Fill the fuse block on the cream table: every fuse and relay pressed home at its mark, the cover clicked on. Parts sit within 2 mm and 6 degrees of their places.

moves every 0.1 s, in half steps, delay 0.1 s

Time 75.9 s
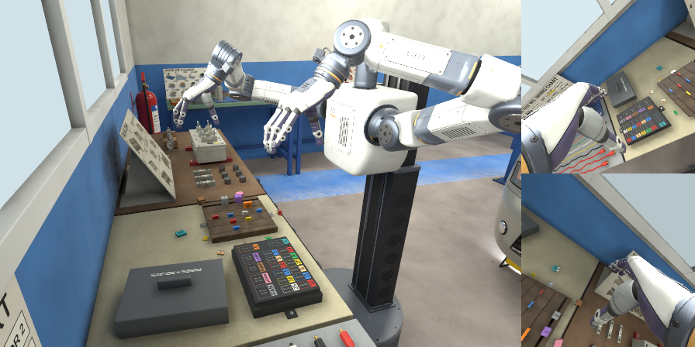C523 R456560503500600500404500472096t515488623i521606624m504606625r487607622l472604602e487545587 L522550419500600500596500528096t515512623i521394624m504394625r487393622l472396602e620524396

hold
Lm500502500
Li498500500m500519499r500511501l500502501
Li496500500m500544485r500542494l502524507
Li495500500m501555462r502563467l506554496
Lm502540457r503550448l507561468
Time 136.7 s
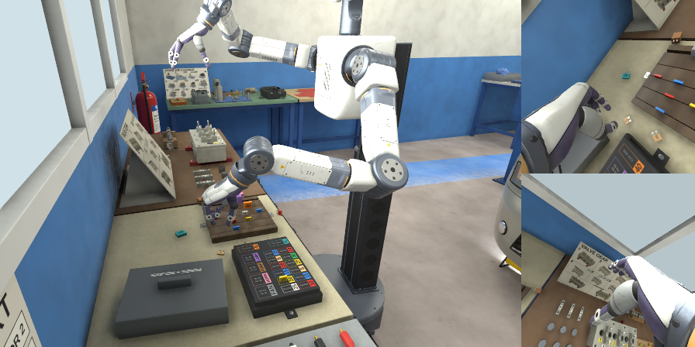C523 R445521548500600500402500482096t515488623i521606624m504606625r487607622l472604602e485505628 L477609438500600500599500484014t515473624i515433626m506456574r490460566l479461560e579579440

hold
hold
L501520496t500499500i500503499
L501540494t500494499i501508498m500500499r500500499l500500499
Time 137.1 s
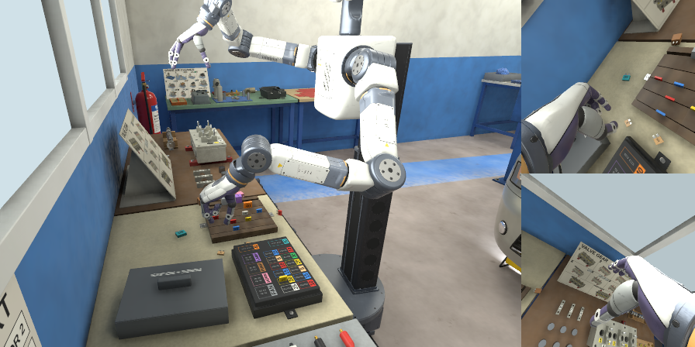C523 R445521548500600500402500482096t515488623i521606624m504606625r487607622l472604602e485505628 L476610438500600500599500484013t515473624i515433625m506456574r490460566l479461560e579580440

L500558492t501498500i501504500m500500501r499500500l500499500
L498560489t501494499i501506499m500500499r500500499l500500499
L499552487t500502501i500496501m500500501r500500501l500500501
L500540490
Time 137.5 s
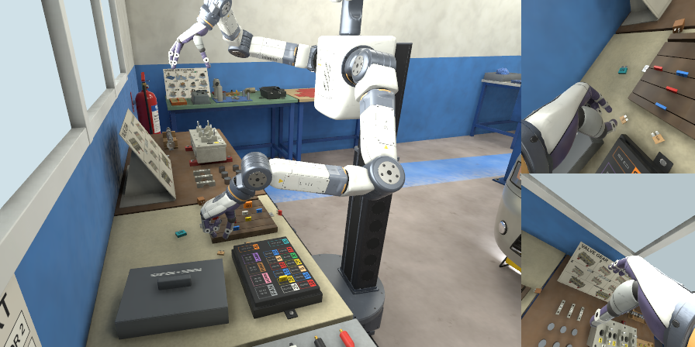C523 R445521548500600500402500482096t515488623i521606624m504606625r487607622l472604602e485505628 L476621436500600500599500484006t516469624i516439625m506457573r490460565l479461559e579582443

L500524492i499495501
L499512496
Lt500501500
hold
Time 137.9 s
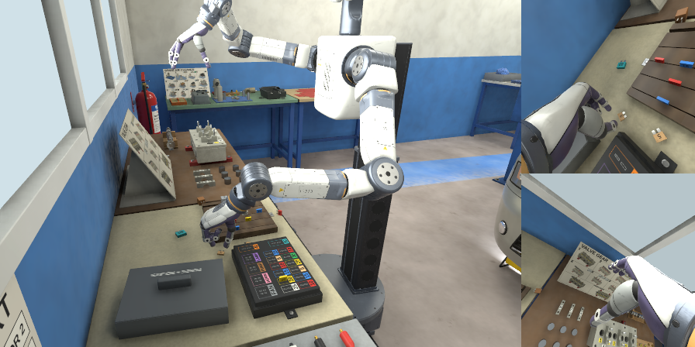C523 R445521548500600500402500482096t515488623i521606624m504606625r487607622l472604602e485505628 L476625435500600500599500484011t515472624i515435625m506457574r490460566l479461560e579583443

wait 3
L502512509
L504522517
L504528519
L501526513
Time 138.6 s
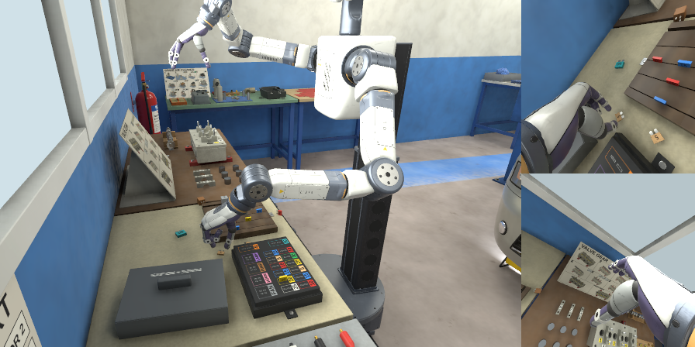C523 R445521548500600500402500482096t515488623i521606624m504606625r487607622l472604602e485505628 L476628437500600500599500484011t515472624i515435625m506457574r490460566l479461560e580584445

L499522504
L500516500
L500508500
L500504500
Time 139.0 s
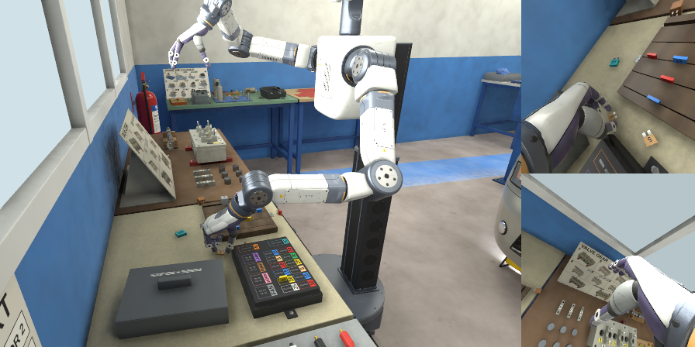C523 R445521548500600500402500482096t515488623i521606624m504606625r487607622l472604602e485505628 L476632438500600500599500484011t515472624i515435625m506457574r490460566l479461560e580585446

L500502500500498500500
Lt500494500i500505500
hold
Li501506500
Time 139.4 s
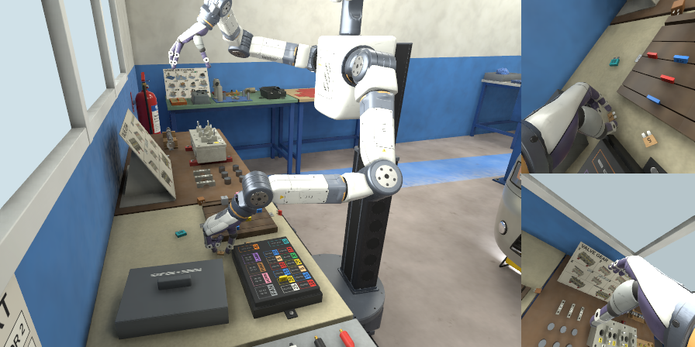C523 R445521548500600500402500482096t515488623i521606624m504606625r487607622l472604602e485505628 L476632438500600500599500484008t515469625i515436626m506457574r490460566l479461560e580585446

Lt500497500
Lt500496498i501505498m500500499r500500499l500500499
Lt501492497i501508497m500500497r500500497l500500497
Ll501500497
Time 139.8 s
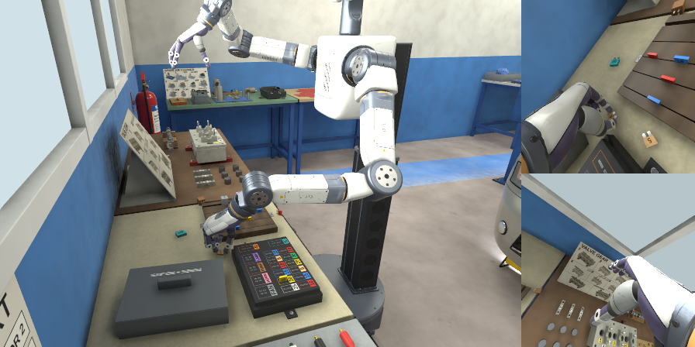C523 R445521548500600500402500482096t515488623i521606624m504606625r487607622l472604602e485505628 L476632438500600500599500485004t515467624i516439625m506456574r490460566l478461559e580585446

L500500500m500500497r500500497
L500500500i501506499m500500497r500500497l501499498
L500500500t500496499m500500497r500500497l500500498
L500498498t500495499i501505499m500500497r500500497l500500498
